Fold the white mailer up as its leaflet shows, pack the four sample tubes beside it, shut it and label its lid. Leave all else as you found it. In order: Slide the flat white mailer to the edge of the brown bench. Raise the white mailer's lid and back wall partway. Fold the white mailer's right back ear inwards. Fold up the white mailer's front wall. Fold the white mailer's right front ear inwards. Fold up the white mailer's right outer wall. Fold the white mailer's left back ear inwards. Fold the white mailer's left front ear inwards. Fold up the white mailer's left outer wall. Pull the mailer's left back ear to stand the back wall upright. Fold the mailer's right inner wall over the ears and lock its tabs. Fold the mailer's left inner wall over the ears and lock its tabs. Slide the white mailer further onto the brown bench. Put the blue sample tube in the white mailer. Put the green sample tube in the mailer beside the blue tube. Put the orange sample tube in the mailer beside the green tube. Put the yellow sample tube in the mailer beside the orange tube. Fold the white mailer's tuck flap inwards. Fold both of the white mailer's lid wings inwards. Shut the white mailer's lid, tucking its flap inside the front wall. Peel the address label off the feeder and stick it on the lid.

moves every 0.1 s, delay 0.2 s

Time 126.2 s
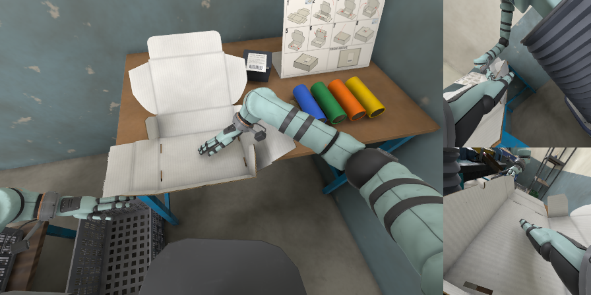C558 R503633325508595470401510506025t547587562i523620581m503629586e577589291 L421631282528596496408525470024t547413562i522380581m504371586e371575212 E502550

L518487521485496501500m499499498
L522490518485496501500
L525492515485497501500m499497497
L528496512485497500500
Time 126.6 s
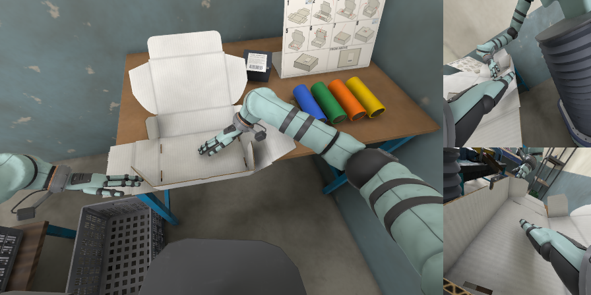C558 R503633325507595470401510506025t547587562i523620581m503629586e577589291 L428626290525593475409514460024t547413562i522380581m504373587e367571230 E502550

L531499508485497500500
Rm489475518 L534503500484498500500m499499499
L533506494484499500500
L522504494489500501500m500500501
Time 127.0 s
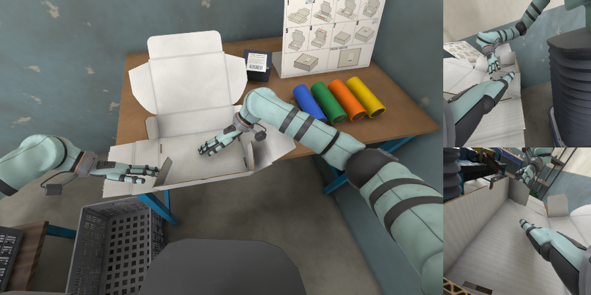C558 R503633325507595470401510506025t547587562i523620581m504629586e577589291 L443626291526584452411502455025t547413562i522380581m503370585e370574244 E502550

L509501496
L504500497498500500500
L503500497m501500500
L503500498499501500500i501499500m500499499
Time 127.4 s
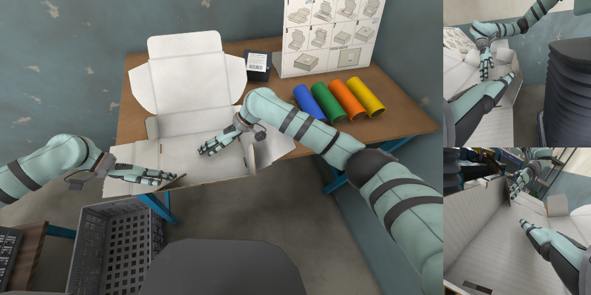C558 R503633325507595470401510506025t547587562i523620581m504629586e577589291 L447627289525580445411498455025t547413562i522380581m503370585e371577248 E502550

L503500498498501500500
L503500498
Rm489475517 L503500498498500501500
L503500498498500501500
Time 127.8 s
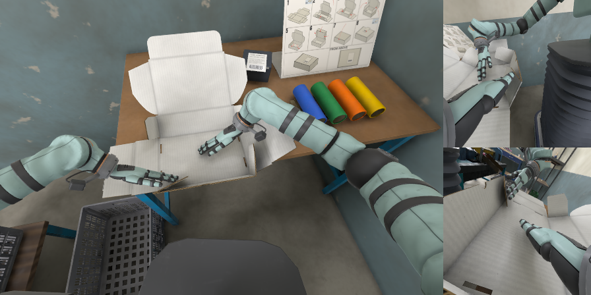C558 R503633325507595470401510506025t547587562i523620581m504629586e577589291 L448627288525578443410497456026t547413562i523379581m503370584e372577249 E502550

Li500501501
Rm489474518 L493497505506500498500
Rm489475518 L484495512513500497500
Rm488475518 L477495513516499497500i500500499
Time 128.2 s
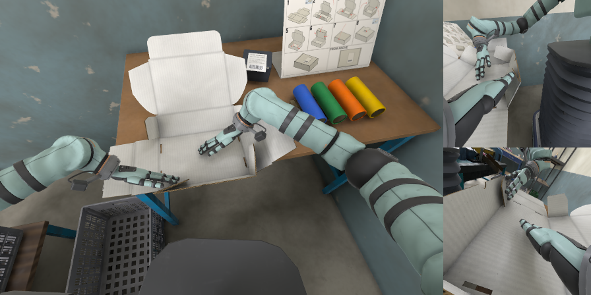C558 R503633325507595470401510506025t547587562i523620581m504629585e577589290 L446626290527581447411500455025t547413562i522379581m503370584e371577248 E502550

L473495510517499498500
L468495506517499501500
Rm488475519 L465496503517500503500i500499500
L463497500516501504500i500500501
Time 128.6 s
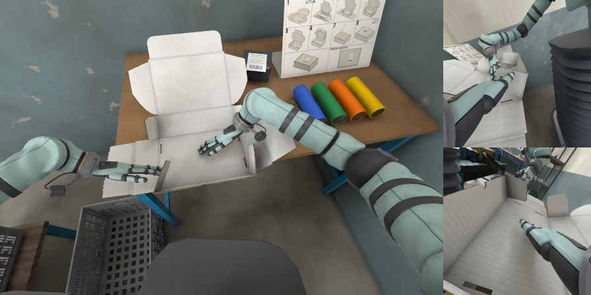C558 R503633325507595470401510506025t547587562i523620581m504629585e577589291 L433625294528591470411513456025t547413562i522379581m503370584e368573238 E502550

Rm489473519 L463499497516501503500
Rm488474519 L472504490516500501500i500501501
L482510483516499499500
L486513481516499498500
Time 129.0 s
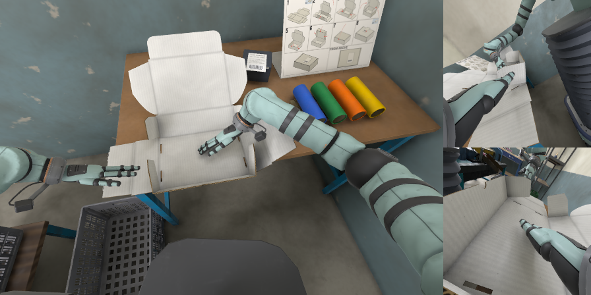C558 R503633325507595470401510506025t547587562i523620581m504629586e577589291 L419626292526596494411522460025t547413562i522380582m503370584e367570223 E502550

L488513482515499497500
L493508489510500499500
L498502497503500500500
hold
